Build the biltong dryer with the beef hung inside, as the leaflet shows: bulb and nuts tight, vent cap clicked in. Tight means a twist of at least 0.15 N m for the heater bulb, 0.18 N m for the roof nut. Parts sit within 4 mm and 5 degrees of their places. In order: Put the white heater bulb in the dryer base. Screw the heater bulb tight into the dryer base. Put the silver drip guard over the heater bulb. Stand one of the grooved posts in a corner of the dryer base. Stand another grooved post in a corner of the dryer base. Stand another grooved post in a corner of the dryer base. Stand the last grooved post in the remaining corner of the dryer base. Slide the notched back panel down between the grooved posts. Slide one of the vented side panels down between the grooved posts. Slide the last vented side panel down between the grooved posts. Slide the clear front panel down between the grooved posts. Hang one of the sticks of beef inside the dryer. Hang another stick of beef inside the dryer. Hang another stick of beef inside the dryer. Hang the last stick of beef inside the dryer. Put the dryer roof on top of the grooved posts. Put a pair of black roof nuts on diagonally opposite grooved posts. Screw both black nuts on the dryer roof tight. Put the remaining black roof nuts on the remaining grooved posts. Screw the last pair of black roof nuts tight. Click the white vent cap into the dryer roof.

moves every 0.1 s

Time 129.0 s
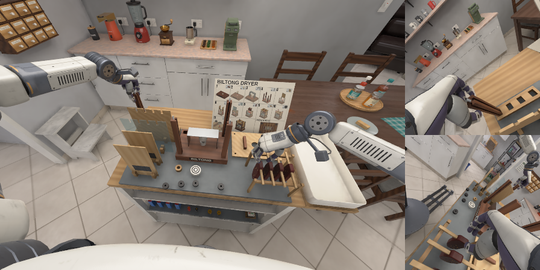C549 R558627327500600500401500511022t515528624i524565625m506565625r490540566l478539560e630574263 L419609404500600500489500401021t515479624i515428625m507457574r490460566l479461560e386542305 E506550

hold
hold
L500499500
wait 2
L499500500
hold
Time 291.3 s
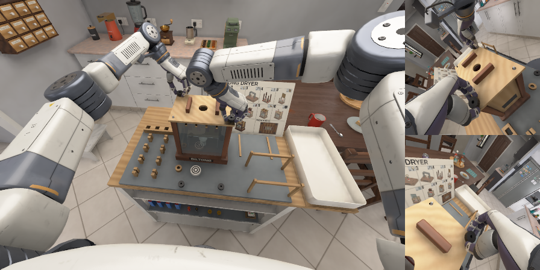C550 R525595351500600500600500508020t515530624i524565625m506564625r490543556l478542551e568526310 L474595391500600500404500526020t514471624i524436625m505436625r490457556l478458551e427555326 E506550

R500500500500482500500t500499500i500501500m500501500 L500499499500481500500t500501500i500499500m500499500
R500500500500470500500t500497500i500503500m500504500e515490494 L500500500500470500500t500503500i500497500m500497500
R500500499500458500500t500494500i500505500m500506500 L499499500501459500500t500504500i500495500m500495500
R500500499500451500500t499494500i500506500m500506500r500499502l500499501 L499499500501451500500
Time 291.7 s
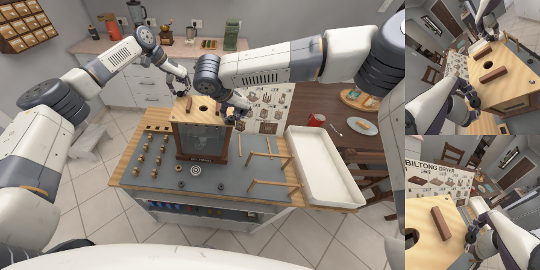C550 R525595351500600500587500549029t515525624i524570625m505569625r490543556l478542551e574523308 L474595392499600500401499484028t514475624i524432625m505432625r490457556l478458551e413557322 E506550

R500499499500449500500i500502500m501503500r500498506l501498505e537492485 L500500499500448500500
R501499500500450500500r500498504l500498504 L502500499500450499500
R501500500500452500500r500498506l501499506 L502500499500451499500t501501500m500499500r500502504l500502503e480484490
R501501500500452500500r500499505e542504482 L501500500501451499500i500499500r500501504l500501503e490488494
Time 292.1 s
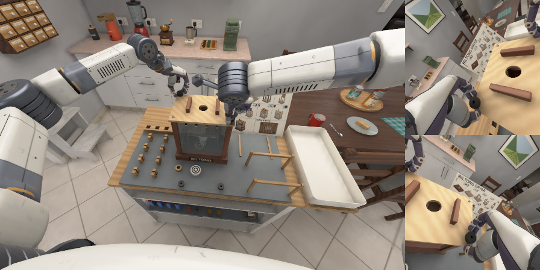C549 R525595352501600500538500592034t515522624i524571625m506571625r490540562l479540557e588521302 L474595391499600500432499426031t514476624i524430625m505430625r490458558l478459552e401554317 E506550

R500500500500452500500l501499504 L500501500500451500500m501499500r500502507l501502505
R501500500500451500500l500500502e540508479 L500501500500451500500l500501503
R501500500499450501500r500500501l500500501 L500500501500450500500r500500503l500500503
R501501501499450501500e529506481 L501499501500449500500r500500502l500500503
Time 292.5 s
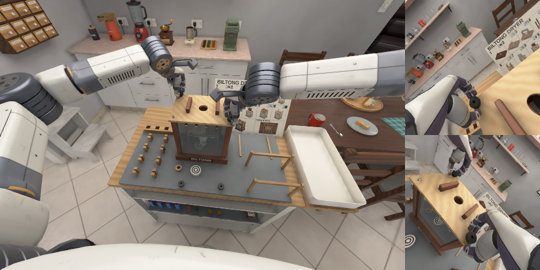C549 R525595351501600500474501596034t515522624i524571625m506571625r490540565l479539559e603524295 L474595391500600500491500400032t515477624i524430625m506429625r490459563l478460557e403551318 E506550

R501500501499454501500 L501500501500452500500r500500502l500500502
R501500502500458501500 L501500501500456500500
R500500501500461501500 L499501500499459501500r500500502l501500501
R499500501500461501500e511534502 L499501500499460501500l501501501e536496513
